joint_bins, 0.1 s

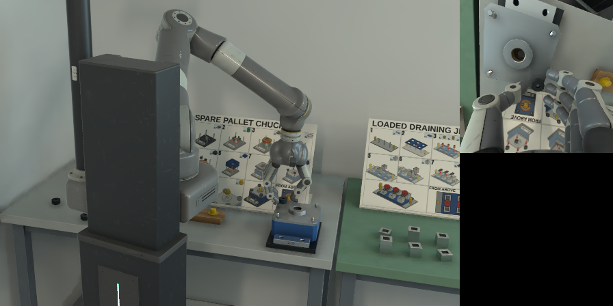R joints -34 59 -73 126 51 73 143, 442 -171 853, -1 3 -100, -42 91 3, 34, tips 0 -29 176, 30 27 178, 0 28 178, -30 27 178. Torso joints 742. Base. Camera -1125 -732 1575, 85 41 -34, 44 -90 3

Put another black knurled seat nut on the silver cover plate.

122 122 125 131 122 126 120 57 128 128 128 128 128 128 128 128 128 128 128 128 128 128 128 128
